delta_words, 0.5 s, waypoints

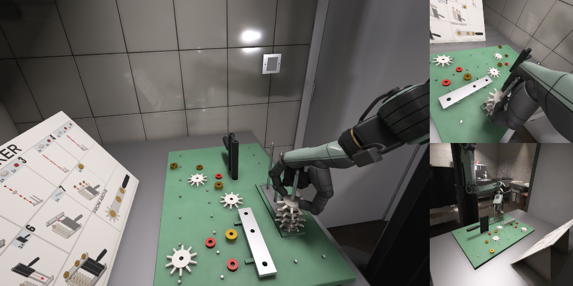R 159 329 337, -17 98 -12, -58 0 82, 17, tips 23 31 129, 23 80 130, 8 54 76, -13 52 67. Base. Camera 422, -2 46 89, 100 4 0

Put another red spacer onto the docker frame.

R left 1 up 75 open 4t500498500i500504500m500499511r500496511 B500500500
